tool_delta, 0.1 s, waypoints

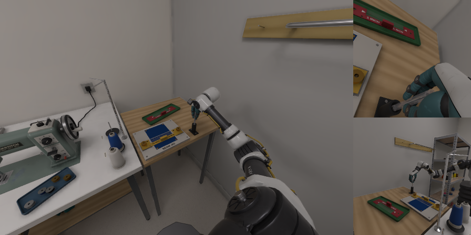R 123 447 639, 0 100 0, -30 0 95, 2, tips 15 38 124, 23 56 126, 6 55 125, -10 41 57, -21 41 52. Base. Head -38 35. Camera 566, 0 58 82, 100 0 0

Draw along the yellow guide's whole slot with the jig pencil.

R500500460500500500498t502515494i498491497m500493496r500500500l500501499 B500501500 E503501
